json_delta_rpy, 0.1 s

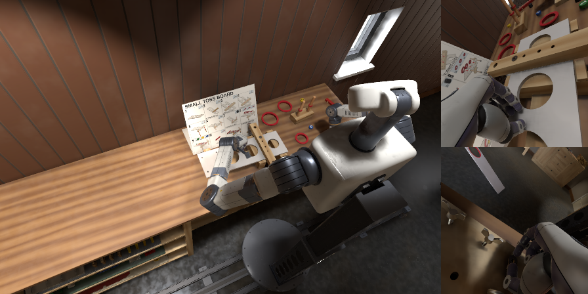R 337 -436 22, -1 -1 -100, -100 6 1, 5, tips 18 32 106, 18 60 107, 7 44 65, -10 41 58, -21 41 53. L 480 112 81, 6 -9 -99, -50 86 -11, 14, tips 15 -32 124, 21 -61 126, 4 -61 125, -13 -62 122, -27 -64 109. Base. Camera -200 616 1362, 48 -27 -84, -40 -91 6

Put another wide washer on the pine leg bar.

{"right": {"position": {"x": 1.1, "y": 2.8, "z": 5.7}, "grip": 0.00}, "left": {"grip": 0.17}}
